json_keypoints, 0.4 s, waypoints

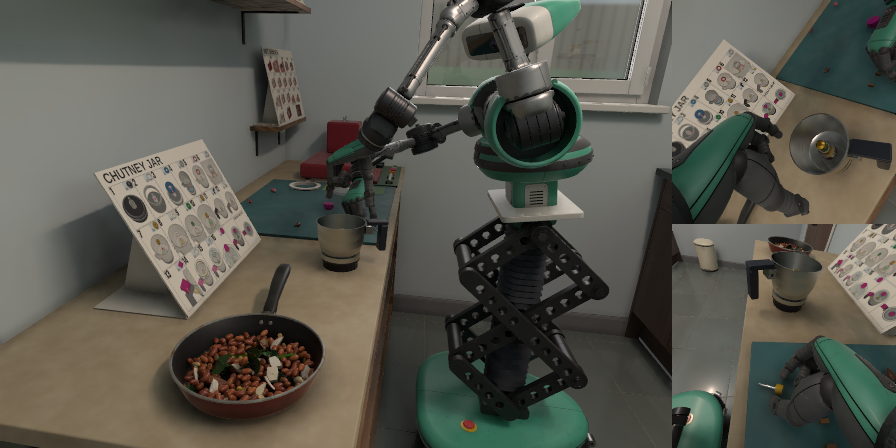R 408 46 828, -39 17 -90, 41 91 0, 14, tips 15 27 124, 15 68 125, 6 43 74, -10 41 66, -21 39 60. L 432 337 983, 1 1 -100, -90 43 -1, 60, tips 15 4 124, 15 -98 125, 7 -43 74, -10 -40 66, -21 -40 60. Base. Camera 300 1293 1244, 15 -94 -32, -98 -17 3
{"right": {"points": [455.4, 25.8, 936.9, 401.3, 30.9, 828.5, 415.0, 61.6, 828.4], "thumb": [15.0, 26.6, 123.9], "index": [15.4, 67.5, 125.0], "middle": [6.5, 43.0, 73.5], "ring": [-9.8, 40.5, 65.7], "little": [-21.4, 39.1, 59.8]}, "left": {"points": [430.6, 335.0, 1102.7, 395.9, 353.7, 982.6, 468.1, 319.4, 983.0], "thumb": [14.7, 4.3, 124.3], "index": [15.0, -97.9, 124.9], "middle": [6.6, -43.3, 73.8], "ring": [-9.8, -40.3, 65.9], "little": [-21.1, -39.5, 59.6]}, "base": [0.0, 0.0, 0.000]}

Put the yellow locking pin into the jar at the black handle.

{"right": {"points": [457.8, 27.7, 931.3, 403.6, 30.5, 823.1, 415.8, 61.6, 822.9], "thumb": [15.1, 26.8, 124.0], "index": [15.3, 67.2, 124.9], "middle": [6.3, 43.3, 73.5], "ring": [-9.8, 40.5, 65.3], "little": [-21.2, 39.2, 59.5]}, "left": {"points": [430.7, 335.6, 1103.0, 396.0, 354.3, 982.9, 468.2, 320.2, 983.2], "thumb": [14.7, 5.2, 124.3], "middle": [6.6, -43.1, 73.4], "ring": [-9.8, -40.8, 65.7], "little": [-21.8, -39.6, 59.1]}, "base": [0.1, 0.6, 0.000]}
